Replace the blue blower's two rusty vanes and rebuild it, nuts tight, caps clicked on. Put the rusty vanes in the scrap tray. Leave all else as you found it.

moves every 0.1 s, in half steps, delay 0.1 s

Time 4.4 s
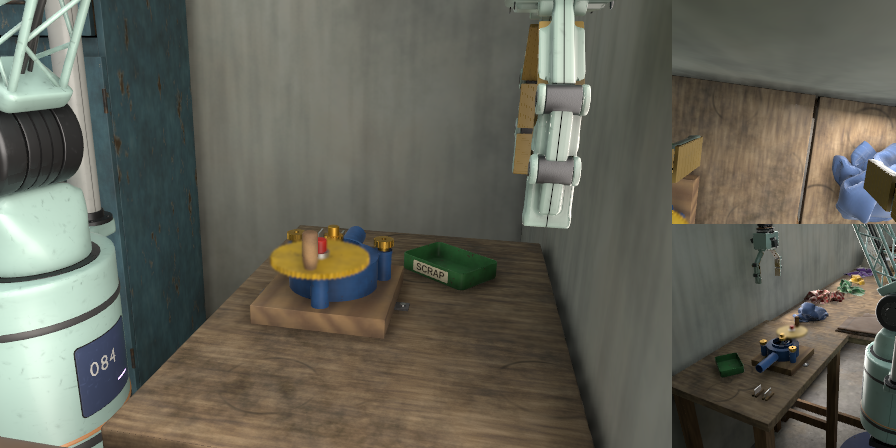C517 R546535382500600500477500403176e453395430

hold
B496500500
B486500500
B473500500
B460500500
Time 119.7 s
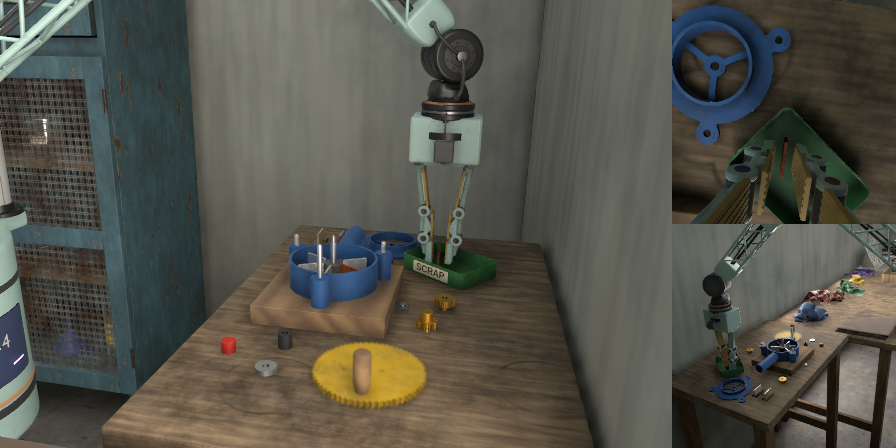C517 R548592509500600500597500477022e458432496

R498478501
R494456502
R479442513
R459448528
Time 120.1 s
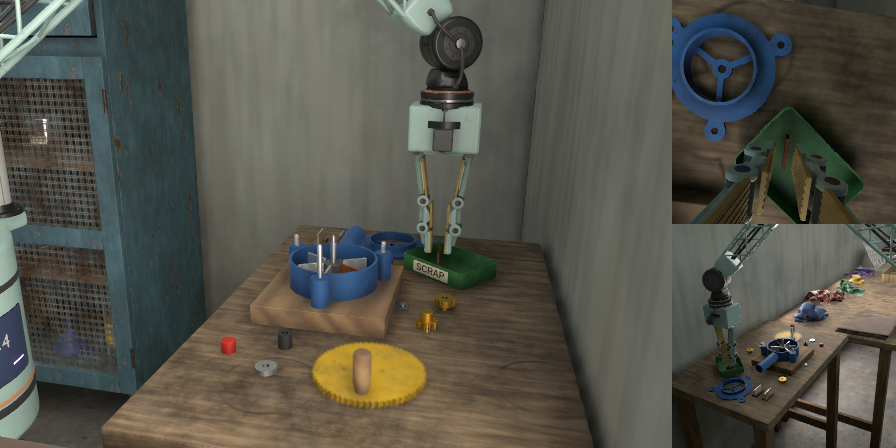C517 R547586509500600500597500477022e456429495

R436458544
R422470553
R414484560
R412492558
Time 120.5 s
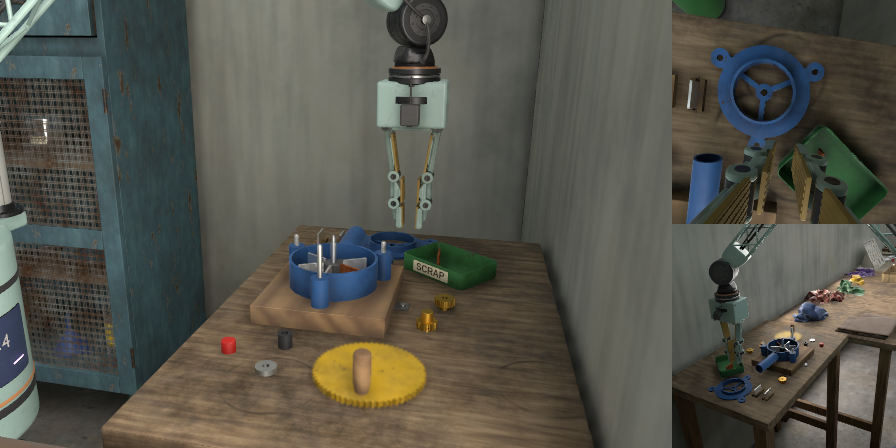C517 R532578519501600500597499477022e445419500

R412502558
R412510558
R415518555
R422526551
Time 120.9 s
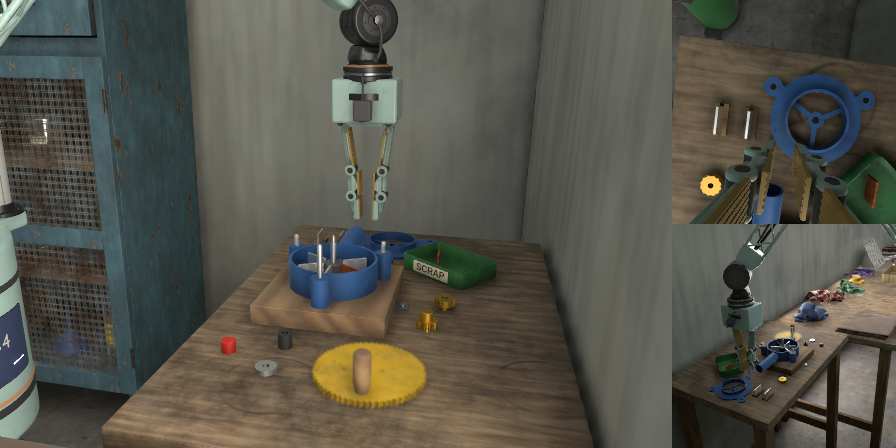C517 R513579531502600499597498477022e434411507

R447534536
R469534521
R488522508
hold
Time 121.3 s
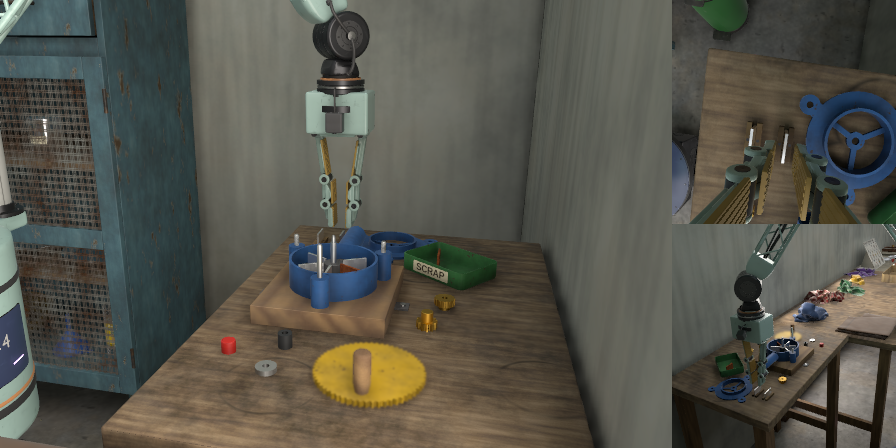C517 R503586538501600499597499477022e431410513

R500500500
hold
hold
hold
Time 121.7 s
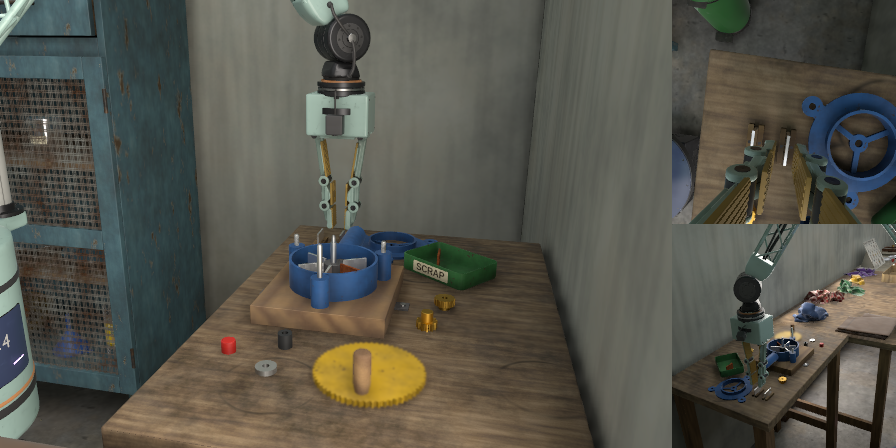C517 R503586538500600500597500478022e432411513

R504514499
R506528500
R504536501
R500530500
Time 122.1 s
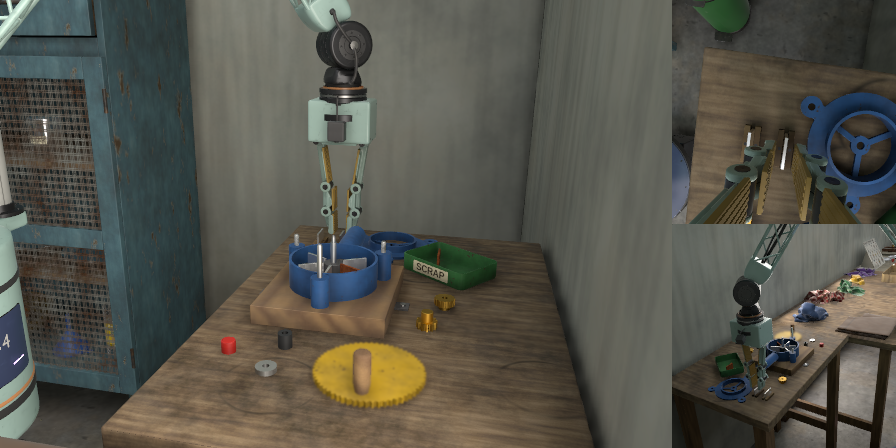C517 R504590538500600500597500477022e434413513

R500518500
hold
hold
R500498500500500500478
hold
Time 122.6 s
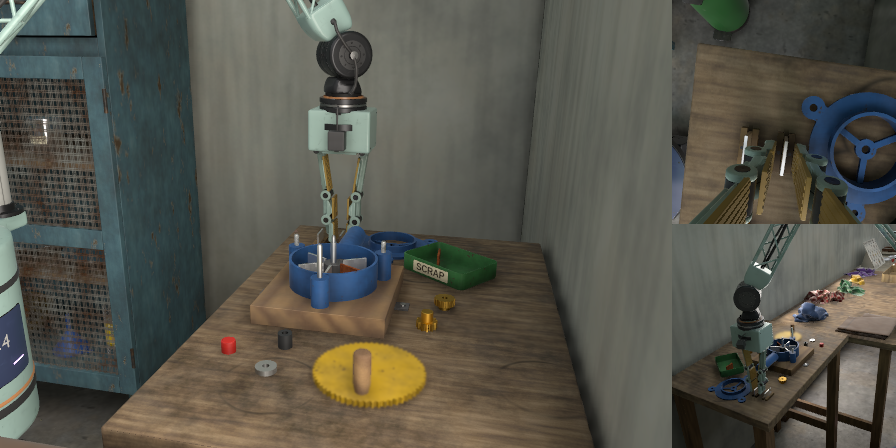C517 R504593538500600500597500477022e436415514

hold
hold
hold
hold
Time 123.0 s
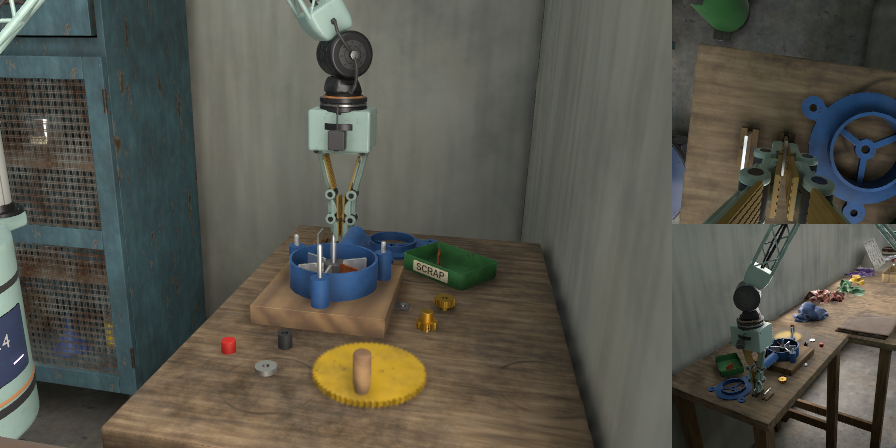C517 R504593538500600500597500477003e436415514

hold
hold
R500480500
R499456496
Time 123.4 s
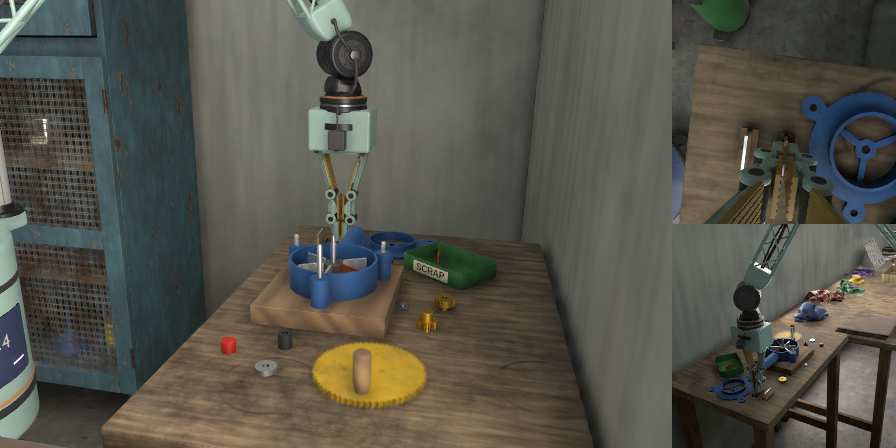C517 R504593538500600500597500477003e436415514

R499430484
R500420468
R499424446
R498436429
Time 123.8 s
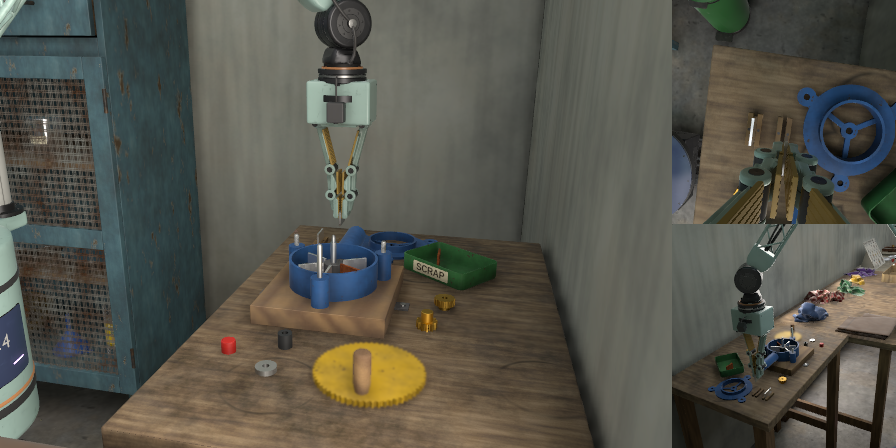C517 R503578534501600500597499478003e428407509

R497452415
R497466406
R497480402
R497488400
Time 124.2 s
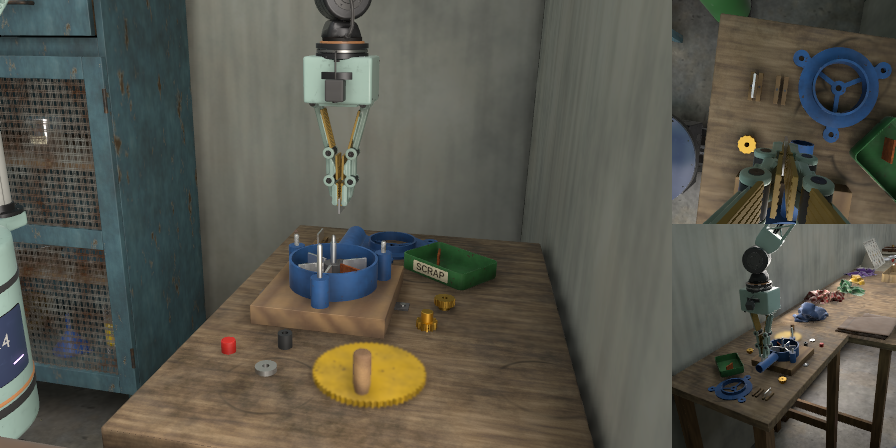C517 R503568515500600501597500478003e422401497

R497496400
R497506400
R498518404
R497526413
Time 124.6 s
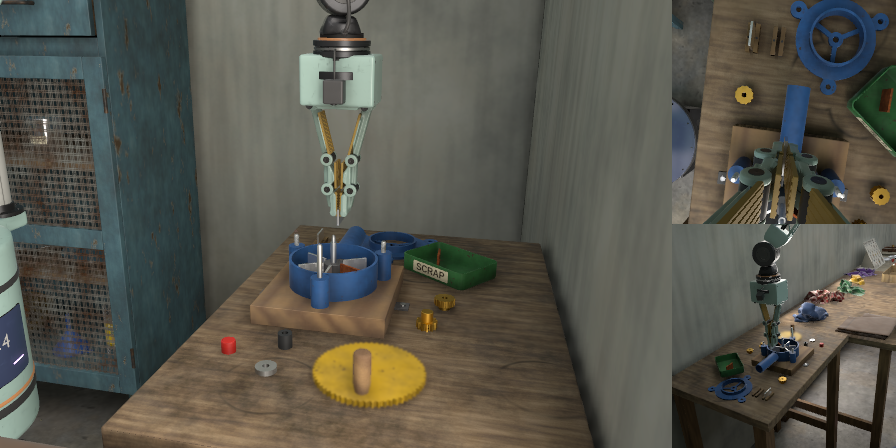C517 R502568493500600502597500478003e420399486

R499532439
R500532466
R500522487
R499508496
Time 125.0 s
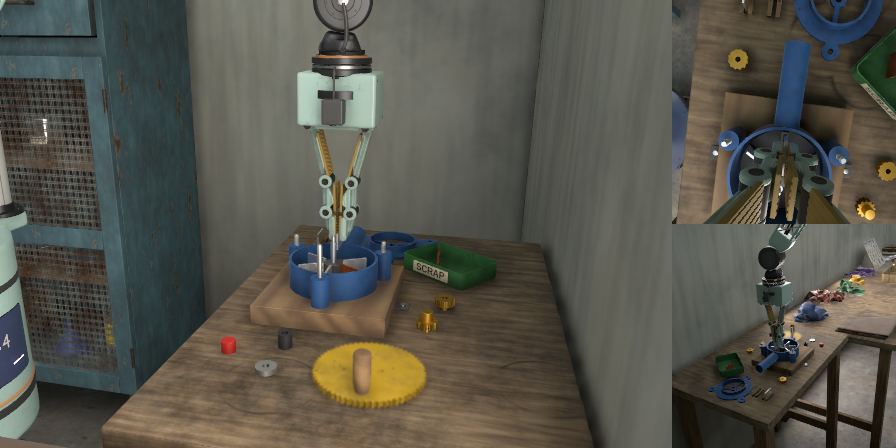C517 R502574482499600501597501477003e424401479

hold
hold
R500510500
R500520500
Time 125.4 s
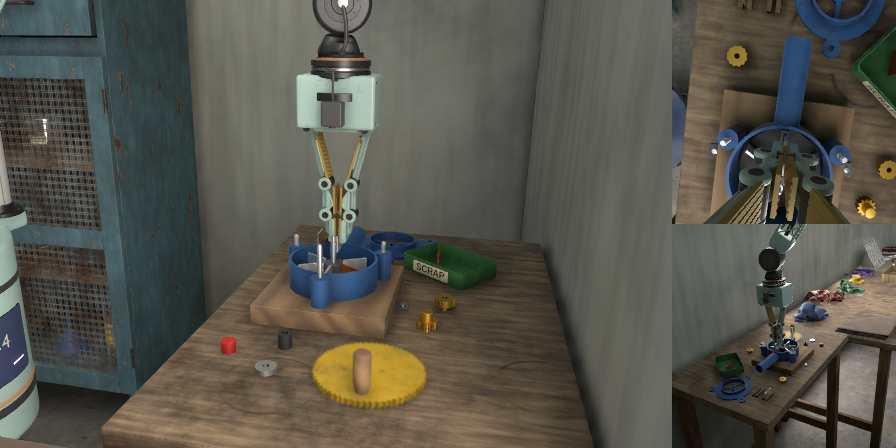C517 R502574482500600500597500477003e424401480

R500528500
R499526498
R499522498
R500514500
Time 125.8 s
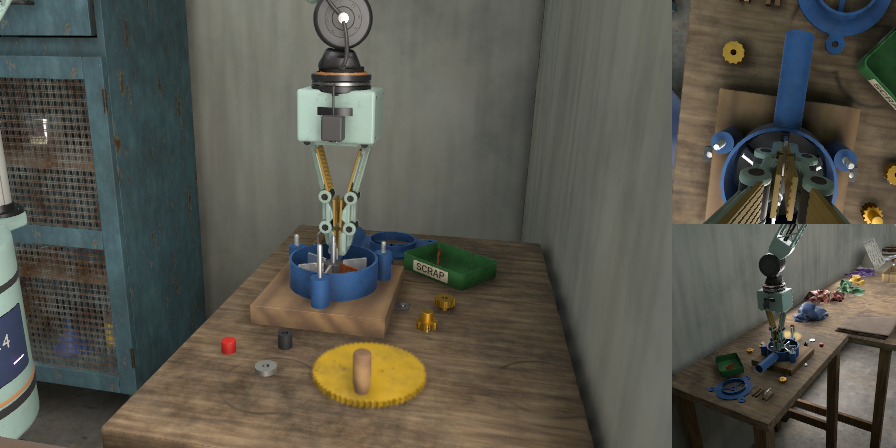C517 R502580481500600500597500477003e428403480

hold
R500502500
hold
R497500499
hold
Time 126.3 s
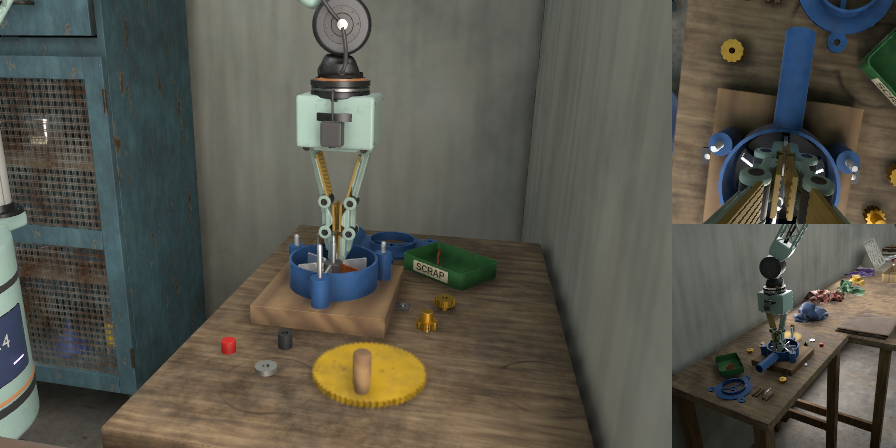C517 R502581481500600500597500477003e429404480

R498500501
R498500501
R497500499
R497502499
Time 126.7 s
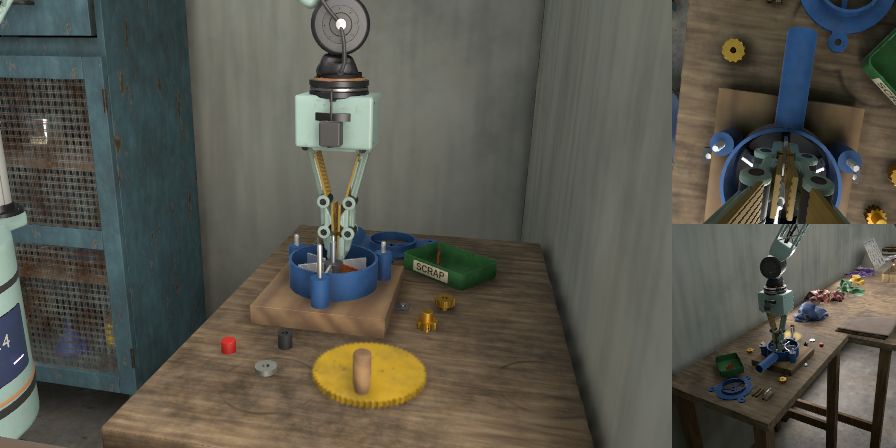C517 R501581481500600500597500477003e429404480

R499504498
R500506500
R500506500
R500504500
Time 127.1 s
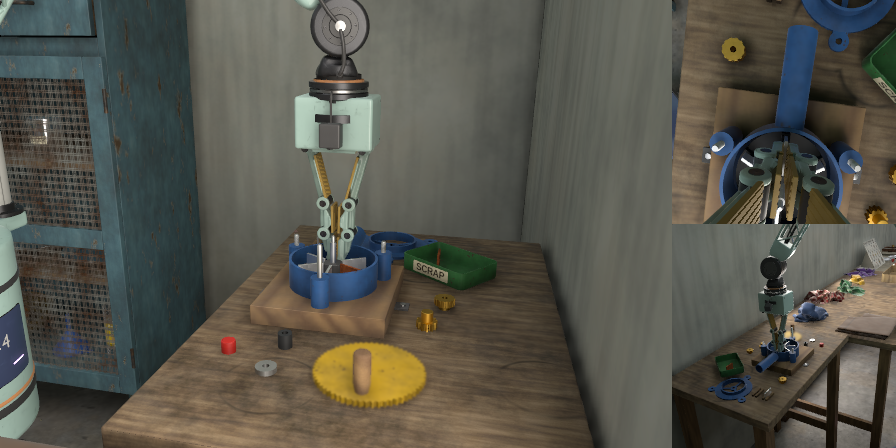C517 R501582481500600500597500477003e429404480

hold
hold
R500504500
R500508500
hold
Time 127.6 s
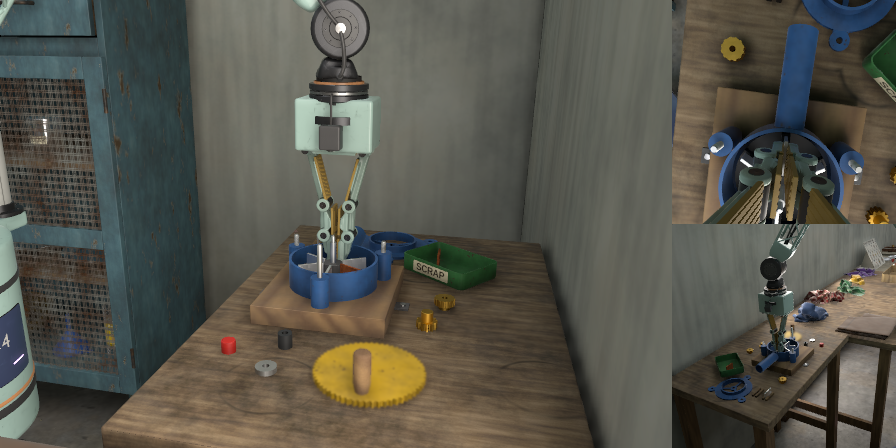C517 R501583481500600500597500477003e430404480

hold
R500502500502500499512
hold
hold
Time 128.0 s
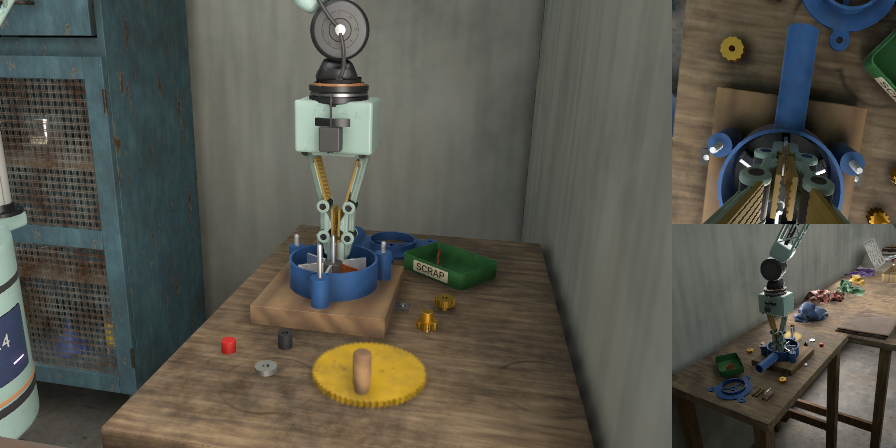C517 R501583481500600500597500477004e430405480

hold
hold
hold
R500478500
R500454500500504500500
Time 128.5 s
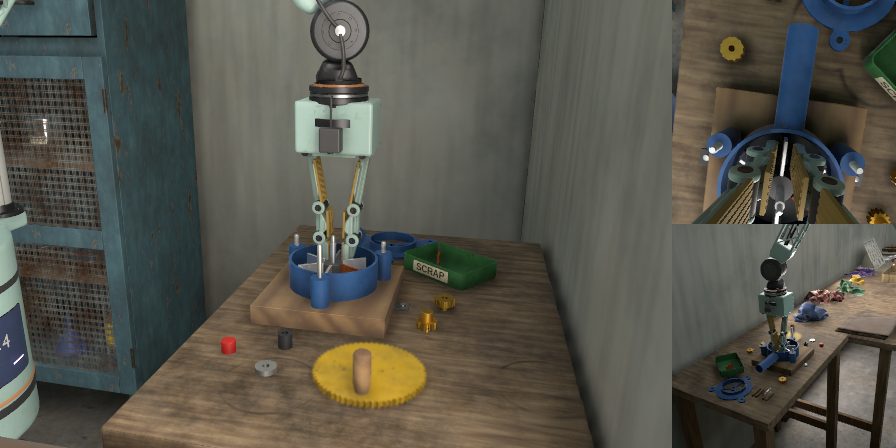C517 R501583481500600500597500477018e430405479

R500436500500526500500
R502432499500550500500
R503426497500566500500
R503424495501576502500
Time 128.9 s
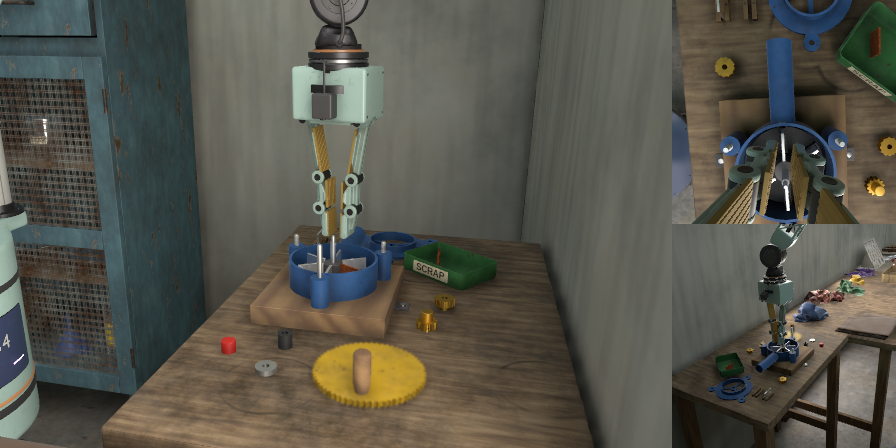C517 R501569481501600500589499454018e422399479

R503426491501578502500
R506430485499578503500
R509444476499572503500
R514466466501564502500
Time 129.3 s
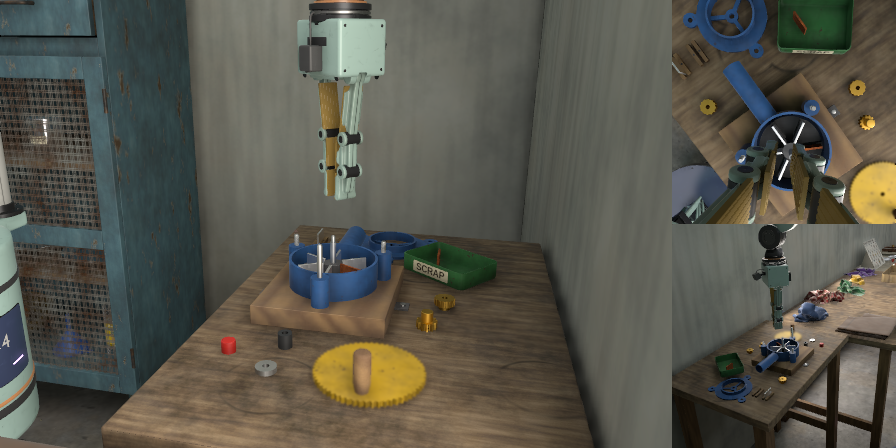C517 R502553479501600500549500413018e412394478

R514504460500564500500
R514538460500570500500
R512564467498574501500
R508570472498576501500
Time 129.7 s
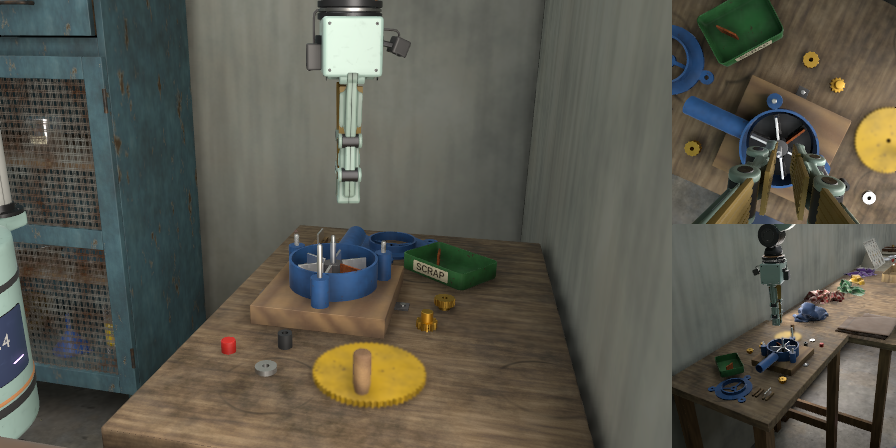C517 R505556470500600501499501400018e414395475

R505572484497578499500
R504572486497576499500
R502558493499562498500
R501542497499544498500
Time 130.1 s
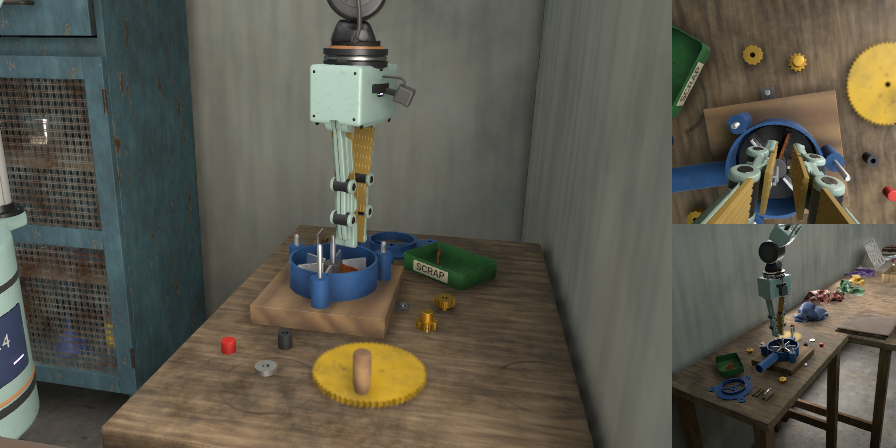C517 R507571467499600500446500416018e425401472

R500520500499522498500
R500508500
R500498500499500498500
hold
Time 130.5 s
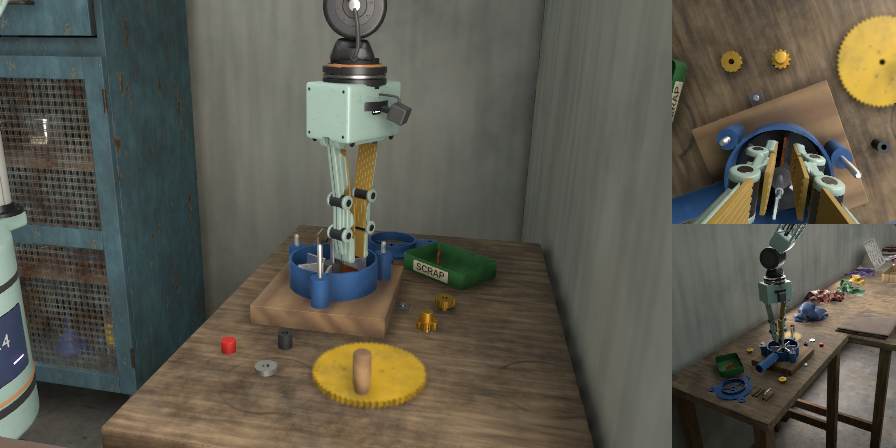C517 R506575466500600500434500425018e428403472

R500500500
R499504498500500500500
R500518500
R500532500
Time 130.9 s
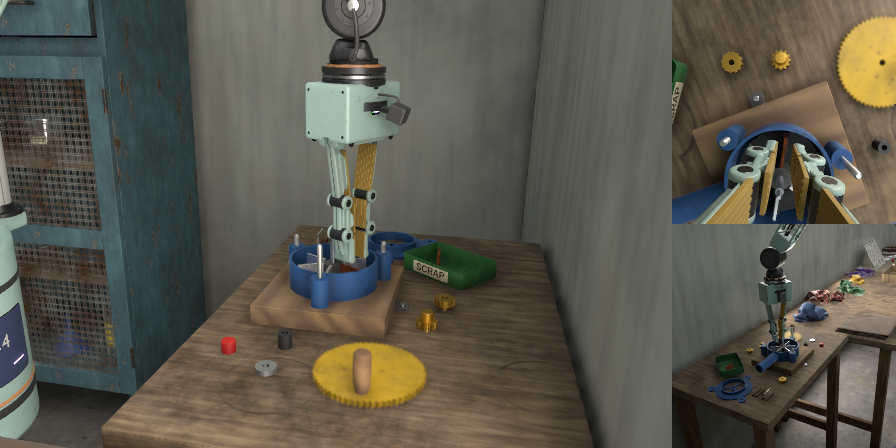C517 R507576466500600500434500425018e428403472

R498536501
R498528501
R500516500
hold
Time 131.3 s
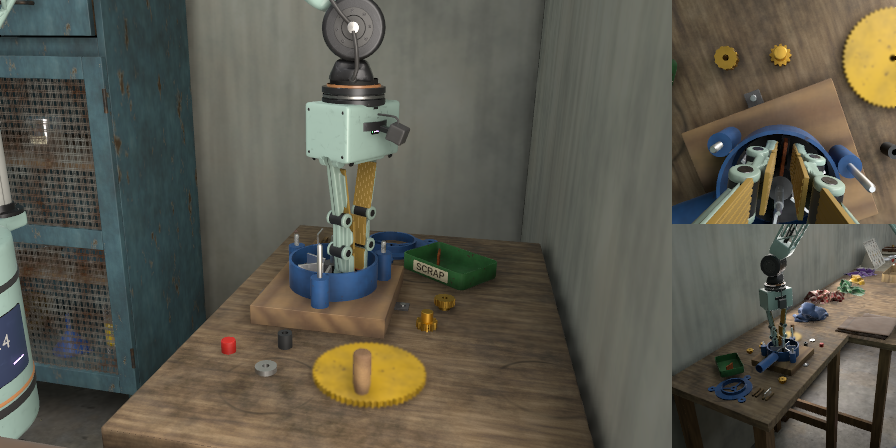C517 R506583467500600500434500425018e432406471

hold
R500500500500500500482
R500500500
hold
hold
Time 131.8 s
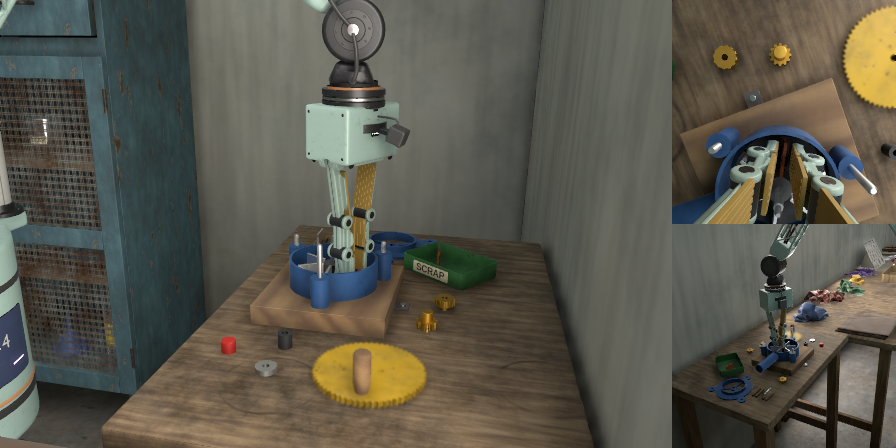C517 R506583466500600500434500425011e433407471

hold
hold
hold
hold
R500480500
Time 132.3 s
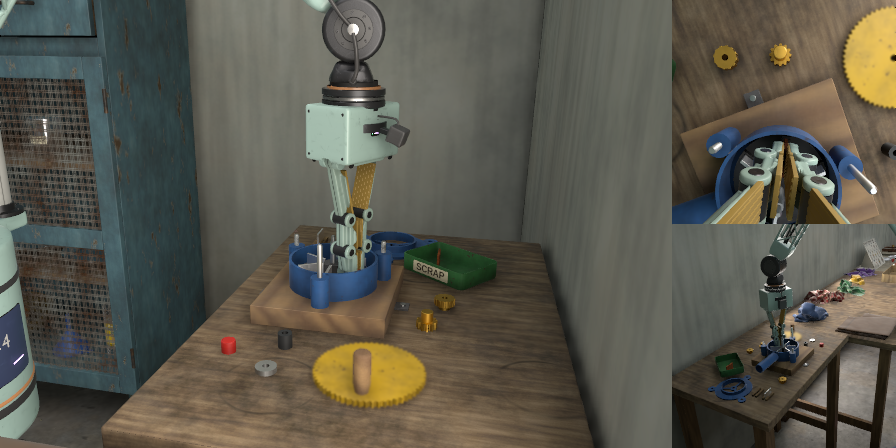C517 R506583467500600500434500425003e433407471

R500460500
R500444500500502500500
R505444503500504500500
R519448513501508502500
